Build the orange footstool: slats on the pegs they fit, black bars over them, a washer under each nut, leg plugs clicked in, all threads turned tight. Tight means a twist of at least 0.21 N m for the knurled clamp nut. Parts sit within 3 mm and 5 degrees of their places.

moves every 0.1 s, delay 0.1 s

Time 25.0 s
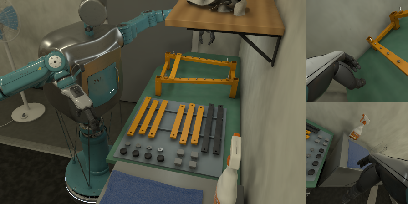C534 R439645440500600500568500427096t515488623i521606624m504606625e355619438 L585667672500600501403500526033t515477625i524430626m506429625e492627671

Re500499500 Le502510498
Re499499500 Le502511498
Le504511497
hold
Le502510497
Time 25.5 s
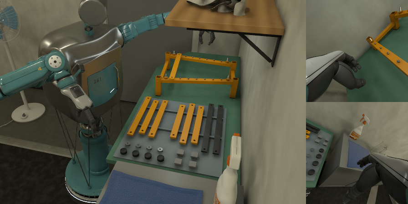C534 R440645440500600500568500427096t515488623i521606624m504606625e355618438 L585666672500600501403500526033t515477625i524430626m506429625e494633670

Le503511497
Le503512496
hold
hold
hold
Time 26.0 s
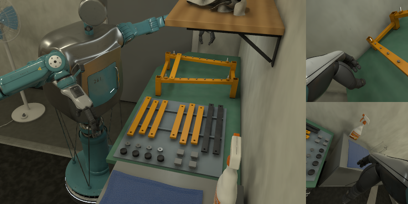C534 R439645440500600500568500427096t515488623i521606624m504606625e355618438 L585667672500600501403500526033t515477625i524430626m506429625e495637669

hold
L497499495500503500500i500499500
L492498489500507500500
L487498483500511500500
L483498478500514500500
L481497473500517500500e493510502
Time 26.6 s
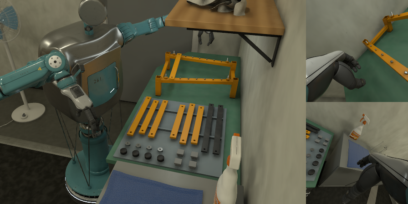C534 R439645440500600500568500427096t515488623i521606624m504606625e355618438 L581666666501600501407500538033t515477625i524429626m506429625e492640670

L479498471500518501500e493511501
L478499470500519501500e494509501
L478499469499519501500e494507501
L478500469499519501500e495505501
L478500470499520501500e496506500
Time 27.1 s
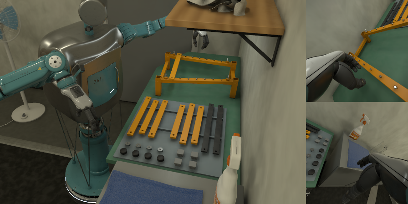C534 R439644440500600500568500427096t515488623i521606624m504606625e355618438 L570665650501600501425500566033t515477625i524429626m506429625e488644671

L478500470500520500500
L478500469500519500500
L478500469500519501500
L478500470499519501500
L479500470499519501500
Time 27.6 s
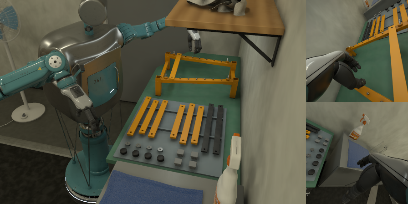C534 R439645440500600500568500427096t515488623i521606624m504606625e355618438 L559665636501600502450499587033t515477625i524429626m506429625e487646671

L478500470500519501500
L478500470500519501500
L478500470499519501500
L478500470499519501500
L479500470500519500500
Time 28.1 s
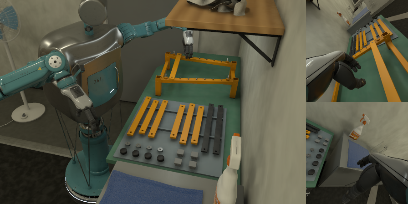C534 R440645440500600500568500427096t515488623i521606624m504606625e355618438 L546665618501600501487499599033t515477625i524429626m506429625e488643671

L479500469500519500500
L478500469499519501500
L478501470499519501500
L478500471500519500500e514491494
L478500470499519500500
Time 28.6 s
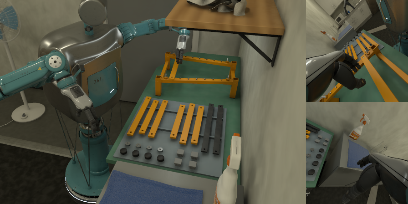C534 R440645440500600500568500427096t515488623i521606624m504606625e355618438 L534665601500600501523499597033t515477625i524429626m506429625e495637669

L479500470499519501500
L479500470500519501500
L478500470499519500500
L478500470499518500500
L478500470499518501500
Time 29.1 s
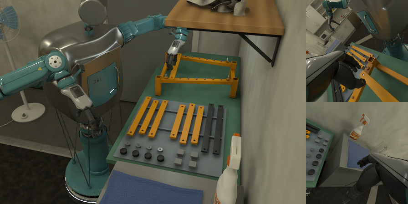C534 R440645440500600500568500427096t515488623i521606624m504606625e355618438 L523665585501600500556499583033t515477625i524429626m506429625e506626662

L479500470500519501500
L479500470500519500500
L478500470499519500500
L478502470499519500500
L478506470499519500500
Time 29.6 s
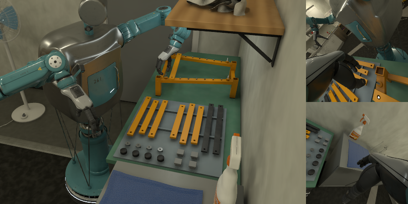C534 R440645440500600500568500427096t515488623i521606624m504606625e355618438 L512665570500600500579500561033t515477625i524429626m506429625e516615650

L478509469499519500500
L478513470500519501500e519486454
L479516470500518501500
L480518470500518500500
L479518470499519500500
